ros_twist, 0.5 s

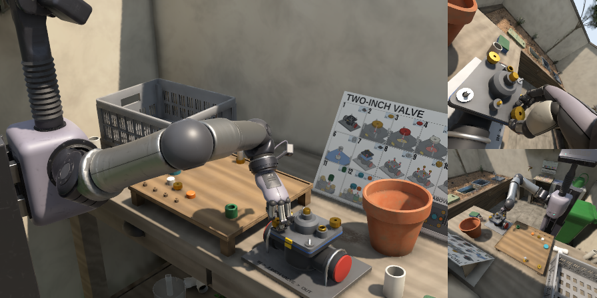R 430 -336 121, 0 0 -100, -21 -98 0, 23, tips 12 21 104, 21 57 105, 5 57 105, -8 34 51. Base. Camera -179 -1133 768, 46 78 -42, 85 -53 -4

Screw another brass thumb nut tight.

twist: {linear: {x: -0.002, y: 0.002, z: 0.001}, angular: {x: 0.00, y: 0.00, z: 1.89}}
gripper: {position: 0.026}
thumb: {thumb_x: 0.000, thumb_y: 0.000, thumb_z: 0.000}
index: {index_x: 0.000, index_y: 0.000, index_z: 0.000}
middle: {middle_x: 0.000, middle_y: 0.000, middle_z: 0.000}
ring: {ring_x: 0.000, ring_y: 0.000, ring_z: 0.000}
cmd_vel: {linear: {x: 0.000, y: 0.000}, angular: {z: 0.000}}
